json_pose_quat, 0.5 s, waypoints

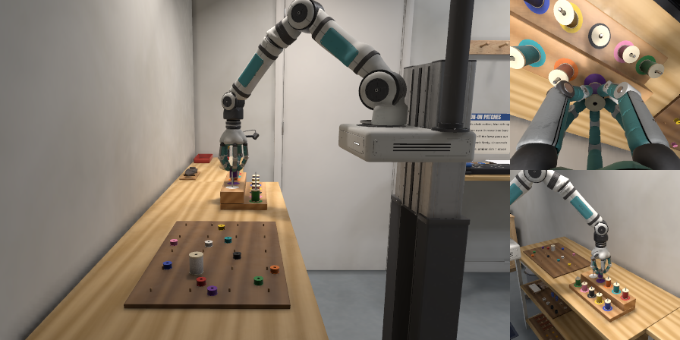R 525 -310 137, 0 0 -100, 44 90 0, 26, tips 0 -20 147, 19 -6 147, 12 17 147, -14 18 147, -20 -6 147. Base. Camera 455 1190 396, -1 -98 -18, -100 1 1
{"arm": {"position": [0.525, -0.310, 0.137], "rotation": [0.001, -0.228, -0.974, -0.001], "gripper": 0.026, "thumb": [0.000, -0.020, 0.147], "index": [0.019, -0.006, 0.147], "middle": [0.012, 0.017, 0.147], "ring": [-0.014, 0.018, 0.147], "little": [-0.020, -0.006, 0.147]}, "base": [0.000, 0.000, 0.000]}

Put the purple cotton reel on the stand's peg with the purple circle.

{"arm": {"position": [0.525, -0.310, 0.115], "rotation": [-0.001, -0.228, -0.974, -0.001], "gripper": 0.012, "thumb": [0.000, -0.013, 0.143], "index": [0.007, 0.000, 0.141], "middle": [0.005, 0.006, 0.140], "ring": [-0.005, 0.008, 0.140], "little": [-0.008, -0.003, 0.141]}}
